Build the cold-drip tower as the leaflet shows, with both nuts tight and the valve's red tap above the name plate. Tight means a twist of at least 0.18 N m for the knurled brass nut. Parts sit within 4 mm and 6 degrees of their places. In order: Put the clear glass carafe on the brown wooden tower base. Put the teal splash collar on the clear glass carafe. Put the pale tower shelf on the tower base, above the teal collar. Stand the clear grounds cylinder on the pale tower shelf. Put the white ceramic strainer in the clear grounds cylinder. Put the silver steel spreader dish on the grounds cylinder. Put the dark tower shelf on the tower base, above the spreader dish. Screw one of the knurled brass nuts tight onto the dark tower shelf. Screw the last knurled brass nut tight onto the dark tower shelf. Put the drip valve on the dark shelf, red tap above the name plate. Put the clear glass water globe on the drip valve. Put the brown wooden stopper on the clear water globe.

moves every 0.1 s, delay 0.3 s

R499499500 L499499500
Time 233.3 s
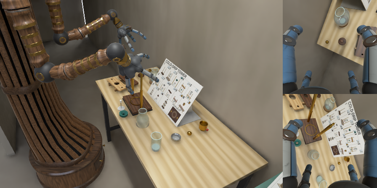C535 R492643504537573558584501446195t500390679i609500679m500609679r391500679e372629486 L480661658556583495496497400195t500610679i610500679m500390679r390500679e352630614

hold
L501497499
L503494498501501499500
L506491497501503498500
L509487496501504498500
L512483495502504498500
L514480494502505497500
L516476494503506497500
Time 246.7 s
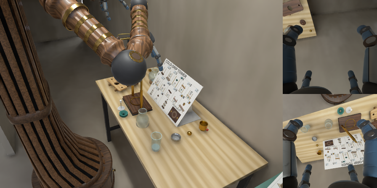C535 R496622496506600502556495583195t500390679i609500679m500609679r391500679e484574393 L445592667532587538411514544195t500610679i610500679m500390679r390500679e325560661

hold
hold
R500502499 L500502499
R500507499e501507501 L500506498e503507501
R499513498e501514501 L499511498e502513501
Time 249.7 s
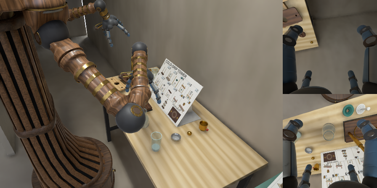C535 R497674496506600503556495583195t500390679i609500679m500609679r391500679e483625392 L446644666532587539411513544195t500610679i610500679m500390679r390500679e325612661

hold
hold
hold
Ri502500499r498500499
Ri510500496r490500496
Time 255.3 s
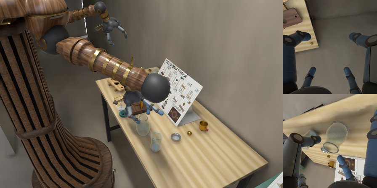C535 R497700479539587471559500581076t500452679i642500661m500548678r355500659e505602408 L446646666532587538411514544150t500585679i585500679m500415679r415500679e326615661

hold
hold
R500499499
hold
hold
Rt500505500i504500497m500495500
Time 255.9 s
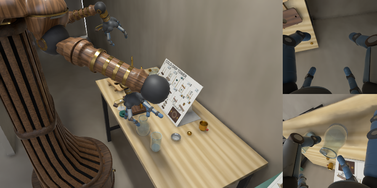C535 R497704479539588471559500581076t500452679i642500661m500548678r355500659e505604409 L446646666532587539411514544150t500585679i585500679m500415679r415500679e326615661

Rt500511500m500490500
Rt500512500m500489500
Rt500512500m500489500
Rt500504500m500496500
Rt500504498i498500501m500494498r500500499
Rt500508496i494500505m500488495r503500503
Rt500514494i492500506m500480491r507500505
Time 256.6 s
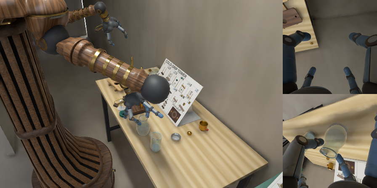C535 R497703479539588471559500581053t500464679i646500658m500537679r355500659e505604409 L446646666532587539411514544150t500585679i585500679m500415679r415500679e326615661

R499496499t500513494i492500506m500481491r508500506
R499490499t500514494i492500506m500481491r508500506
R497481502i492500506m499481491r508500505
R494471506i492500505r508500505
R485471515500497500500i492500505r508500505
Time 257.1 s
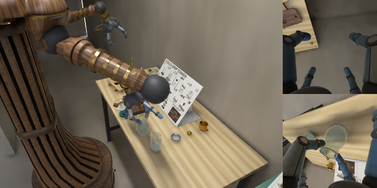C535 R497703479539588471559500581046t500468678i638500663m501533678r363500665e505604409 L446646666532587539411513544150t500585679i585500679m500415679r415500679e326615661

R475480526500493501500i492500505r508500505e511503530
R468490534500490501500i492500505r509500505e512510544
R464494537500489501500i491500505e510516549
R463495538501489502500i492500504e506518550
R463494538501489502500i494500503r504500501e504517551
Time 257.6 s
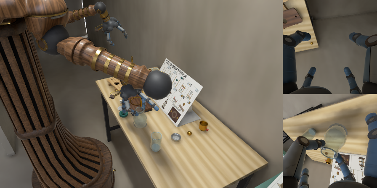C535 R491691486540588474554500584045t500468678i627500671m500533677r374500672e508602415 L446646666532586539411513544150t500585679i585500679m500415679r415500679e326615661

R463491536501491502500e500517552
R464487533501494501500i498500501r503500501e498515553
R466483531501496501500e500497561
R468481529500497501500e505473569
R475483526500495500500e504460565
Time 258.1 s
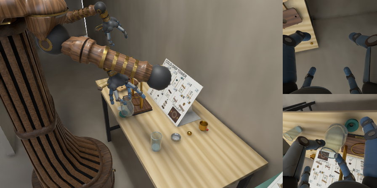C535 R471687507541590483537501593045t500468678i617500677m500533677r383500676e511611443 L446646667532587539411513544150t500585679i585500679m500415679r415500679e326615661

R486491521500491500500e501470542
R495499515501487500500e500487516
R500504510501484499500
R503505507501483499500
R505507508501482499500
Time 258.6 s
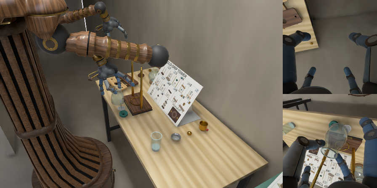C535 R457680523543590487526501596045t500468678i616500677m500533677r384500677e512601475 L446647667532587538411514544150t500585679i585500679m500415679r415500679e326615661

R506508509500481499500
R507508509500481499500
R508509508501482499500e505480496
R510508507501482499500e505477495
R513510508501484499500
